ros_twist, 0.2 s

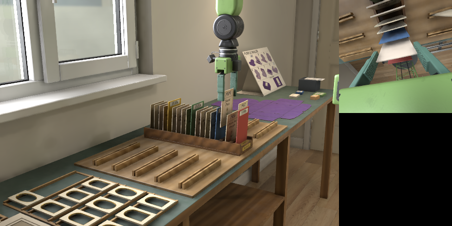R 598 145 206, 0 0 -100, 22 -98 0, 89. Camera -266 1244 489, 71 -66 -24, -69 -73 -2

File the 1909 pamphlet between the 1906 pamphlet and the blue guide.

twist: {linear: {x: 0.002, y: 0.002, z: -0.120}, angular: {x: 0.00, y: 0.00, z: 0.00}}
gripper: {position: 0.087}
